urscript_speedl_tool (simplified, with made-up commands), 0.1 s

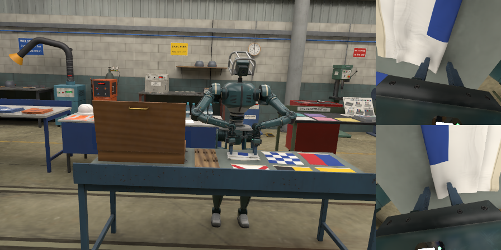R 362 653 2155, 0 100 1, -1 1 -100, 41. L 553 651 2146, 0 100 -1, 1 1 100, 41. Base. Camera 663, 1 20 98, 100 -3 0

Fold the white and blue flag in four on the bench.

right: speedl(in_tool([0.000, 0.000, 0.010, 0.00, 0.00, 0.00]), a=5)
right: rq_move(159)
left: speedl(in_tool([0.000, 0.000, 0.010, 0.00, 0.00, 0.00]), a=5)
left: rq_move(159)
set_base([0.000, 0.000, 0.00])
